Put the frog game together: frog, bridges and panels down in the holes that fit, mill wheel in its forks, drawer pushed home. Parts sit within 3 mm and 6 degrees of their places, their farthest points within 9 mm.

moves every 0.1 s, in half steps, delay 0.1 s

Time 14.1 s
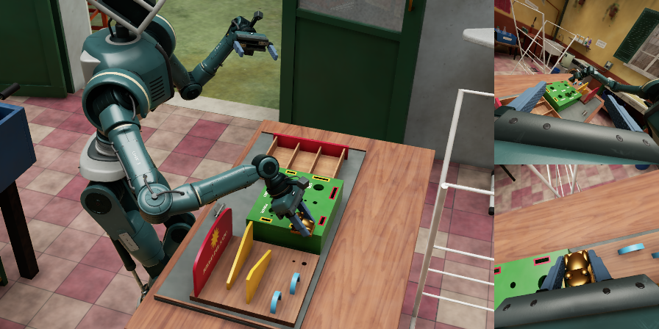C534 R545775583556580480466500406044e447742562 L511717723528506404407476472110e446769771

R522480606
R523490612
R521498608
R519502600e551502553
R515514579e540492537
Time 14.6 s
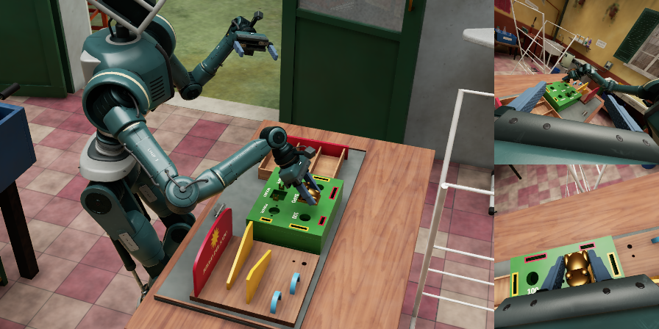C534 R551772611556580480467500406044e462746577 L511717723528506404407476472110e446769771

R510522551e523496526
R505524526500498498500e509500513
R502520510e502498502
R500512500500500500500e501496496
hold
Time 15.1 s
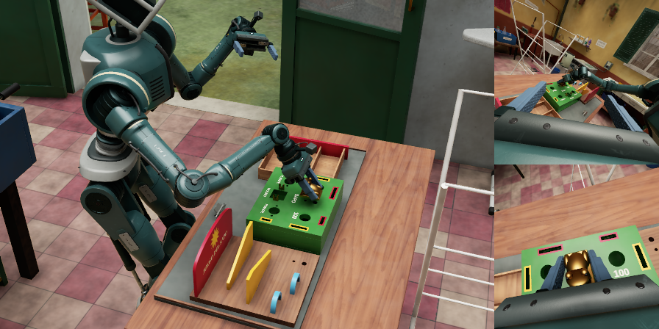C534 R553778618557580480467500406044e465745580 L511717723528506404407476472110e445769771

hold
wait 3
R498504500500500502500
R498510498501502504500
R498512498
R500510500498500502500
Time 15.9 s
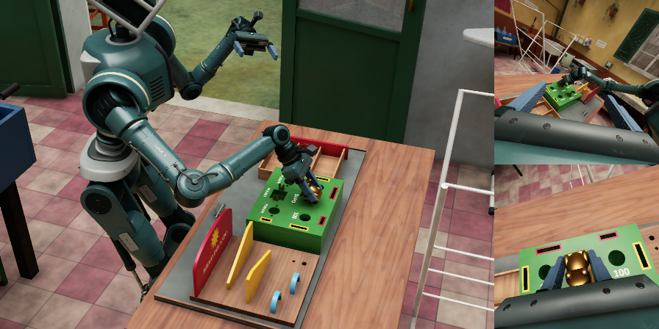C534 R552779618555581480466500406044e465745580 L511717723528506404407476472110e446769771

R500510500
R500510500500500500500
R498510500
R498510500
R498510500
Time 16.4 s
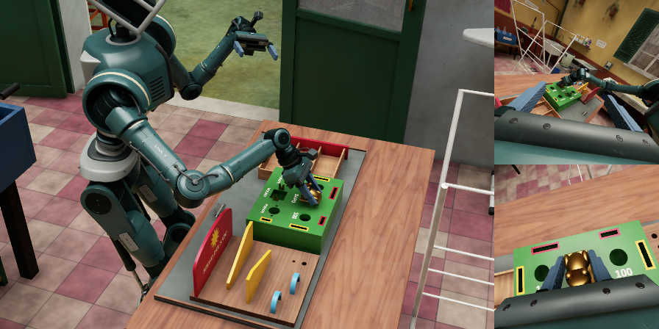C534 R552782618555581480466499406044e465746581 L511717723528506404407476472110e446769771

R498512500
hold
hold
hold
R500502500500500502515
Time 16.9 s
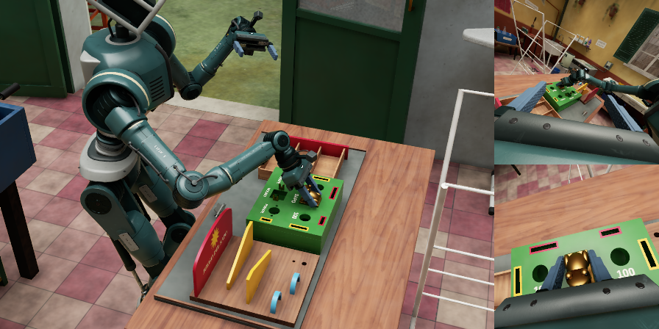C534 R552783618555581480466500406044e464747581 L511717723528506404407476472110e446769771

R500500500500500500500
hold
R500496498
R500488498
R499472496
